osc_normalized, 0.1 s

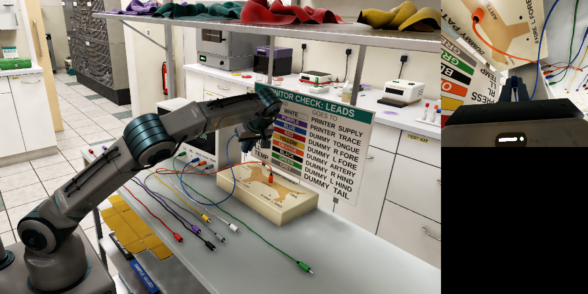R 668 -90 998, 18 52 -84, -94 33 0, 12. Base. Camera -20 -827 1437, 56 72 -40, 79 -61 1

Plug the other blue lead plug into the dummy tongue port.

[0.053, 0.031, -0.075, 0.082, -0.033, -0.037, 1.00, 0.000, 0.000, 0.000]
